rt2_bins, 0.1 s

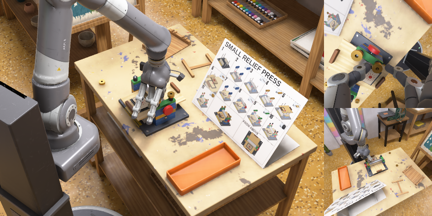R 434 -119 147, 0 0 -100, -99 -17 0, 36, tips 0 -31 176, 30 124 157, 0 28 178, -30 123 159. Base. Camera -530 -834 1305, 57 41 -71, 58 -81 0

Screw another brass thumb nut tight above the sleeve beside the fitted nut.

0 128 128 128 128 128 167 209 128 132 128 128 128 128 128 124 128 128 128 128 128 128 128
